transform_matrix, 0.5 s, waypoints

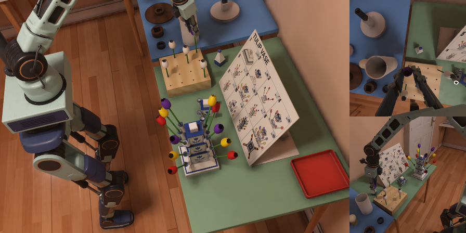R 605 244 140, 18 9 -98, 39 -92 -1, 27. Base. Camera 437 -905 1212, 1 57 -82, 97 -20 -13
matrix: 0.902 0.390 0.183 0.605 0.381 -0.921 0.087 0.244 0.202 -0.008 -0.979 0.140; gripper: 0.027
base: 0.000 0.000 0.000

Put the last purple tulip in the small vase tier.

matrix: 0.952 0.287 0.103 0.589 0.292 -0.956 -0.038 0.123 0.088 0.066 -0.994 0.246; gripper: 0.022
